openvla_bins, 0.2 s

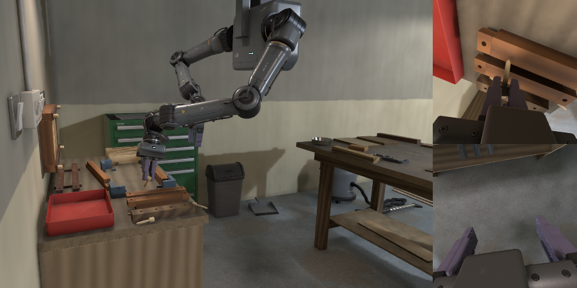R -114 -8 1707, -12 97 19, -43 -22 87, 94. L -247 121 1184, -7 97 -21, 87 16 47, 15. Base. Camera 458, 2 -98 -20

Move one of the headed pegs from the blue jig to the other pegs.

128 128 128 128 128 128 255 136 131 112 105 146 118 0 128 128 128
